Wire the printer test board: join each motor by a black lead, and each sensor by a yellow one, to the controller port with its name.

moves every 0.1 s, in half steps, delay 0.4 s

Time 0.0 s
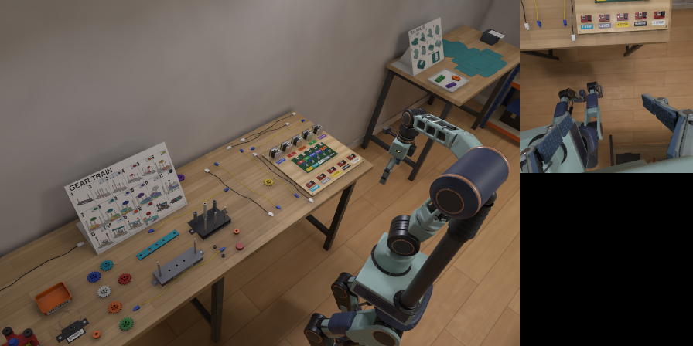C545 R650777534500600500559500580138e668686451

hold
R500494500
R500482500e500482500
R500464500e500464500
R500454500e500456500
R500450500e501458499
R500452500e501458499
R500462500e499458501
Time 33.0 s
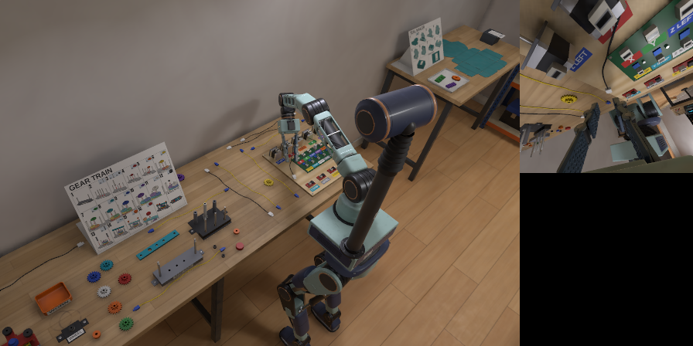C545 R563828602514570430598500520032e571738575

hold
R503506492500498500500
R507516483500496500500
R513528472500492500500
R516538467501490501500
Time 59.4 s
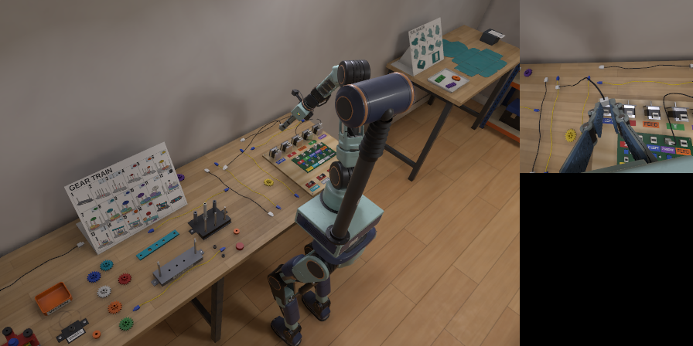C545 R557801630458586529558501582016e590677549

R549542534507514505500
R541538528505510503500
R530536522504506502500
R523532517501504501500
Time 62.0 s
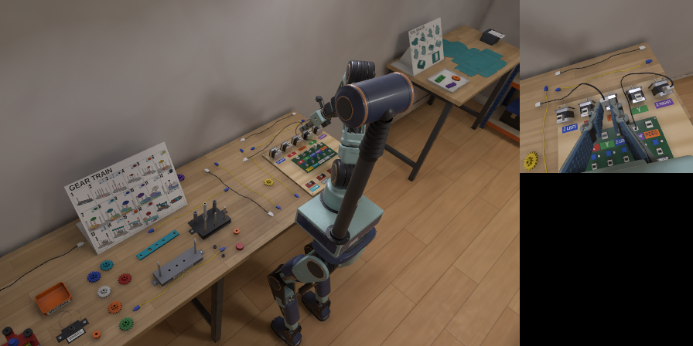C545 R581812642466586539577501564016e598684562

R447514411459534475500e392520475
R430522404460540479500e405528480
R421530402461544484500
R415534404462546488500
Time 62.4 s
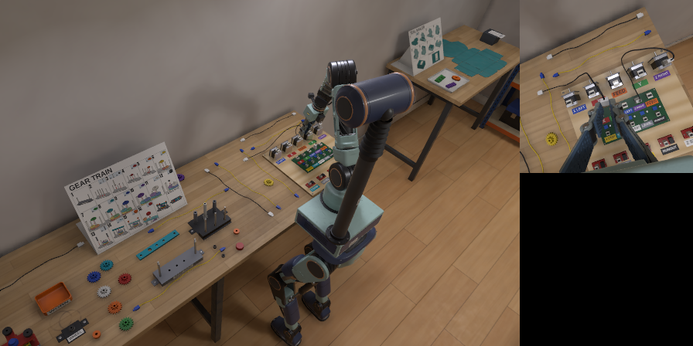C545 R577809628490598514586502550016e574682553

R413534409462546491500
R413534411461546495500
R411536416460548501500
R408538418459550505500e467546529
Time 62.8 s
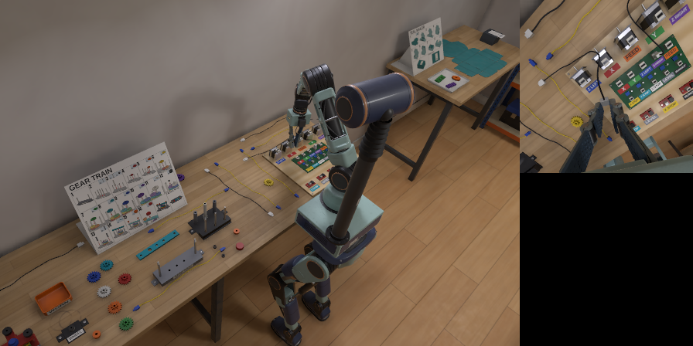C545 R560815609502599488598500521016e556688550

R407538420458550508500e474548534
R407538420460548512500e485544537
R412536426462546515500e494540538
R424536439468542515500e498538537
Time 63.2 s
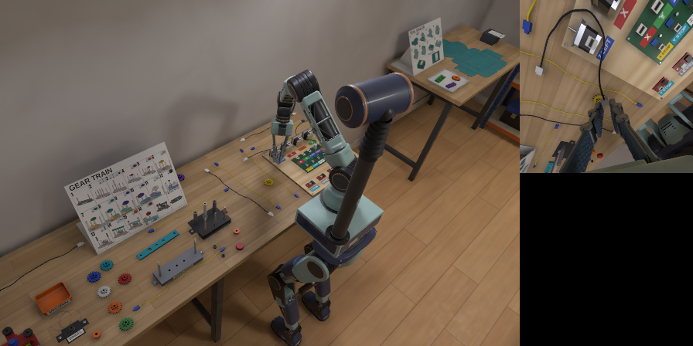C545 R543821592497593464599500490016e549695553

R442538453477534513500e498536534
R461540468484524512500e498534528
R477538483
R492538494498506504500
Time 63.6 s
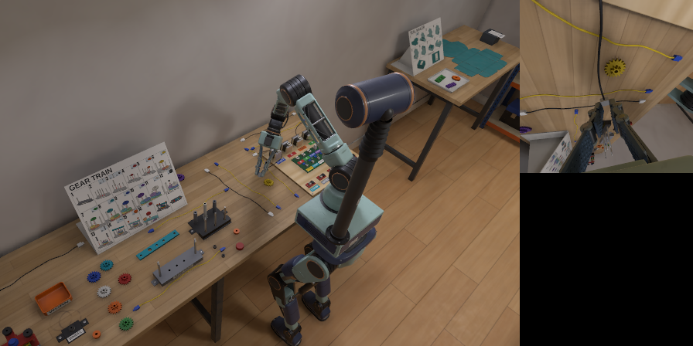C545 R523830576474579444590499457016e544705560

R497532500
R500526500
R501516501
R500510503
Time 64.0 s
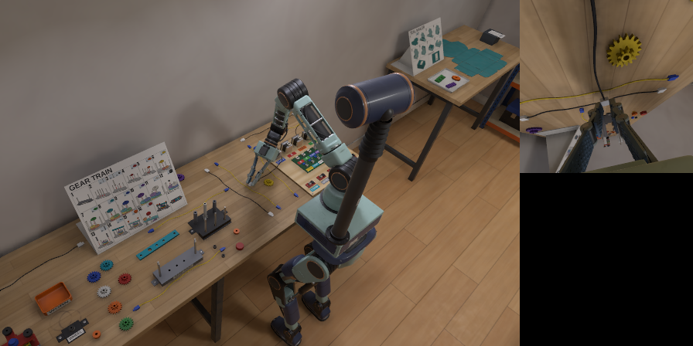C545 R516838570461571441584500445016e543713566

hold
hold
hold
hold
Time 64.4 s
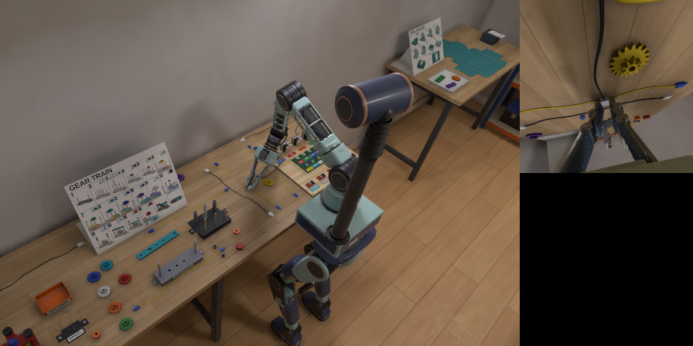C545 R516843570460571441583501444016e543717568

hold
R500500500500500500516
hold
hold
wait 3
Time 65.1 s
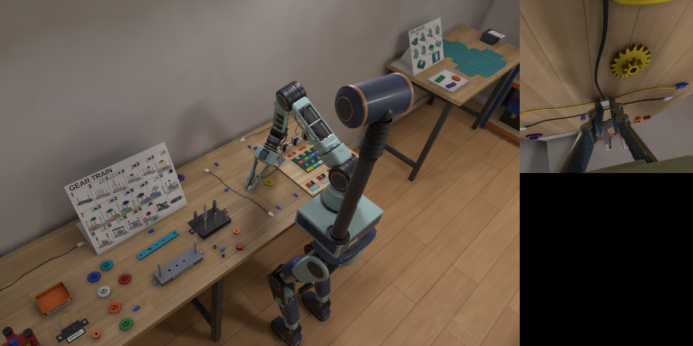C545 R516844570460571442583501444016e542717568

hold
hold
R504494504
R512480516
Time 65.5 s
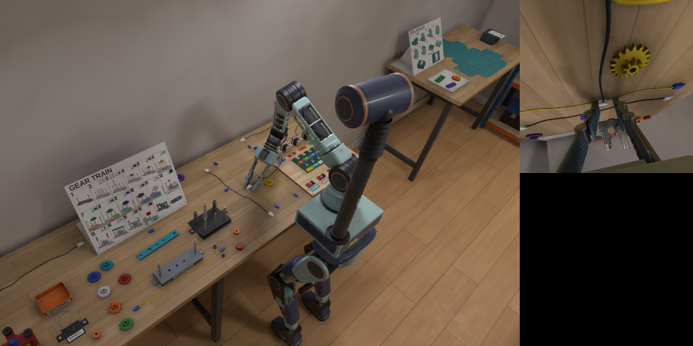C545 R516844570460571442583501444032e543717568

R520468528
R521462532
R521462532
R521462532
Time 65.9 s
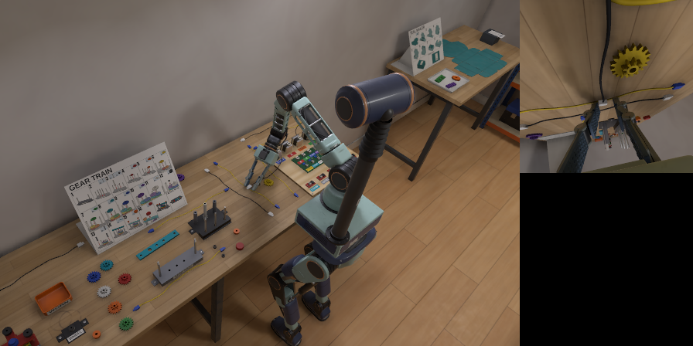C545 R516843571460571442583501444032e543717568

R517468528
R509482513
R503496503
hold
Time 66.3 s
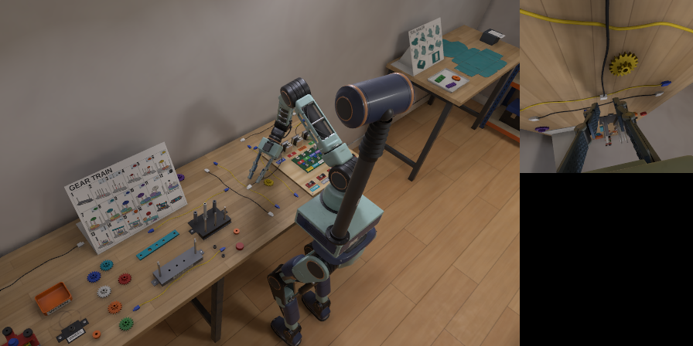C545 R521834578460571442583501444032e548712569

hold
hold
R497502500500496500500
R494502502499492499500
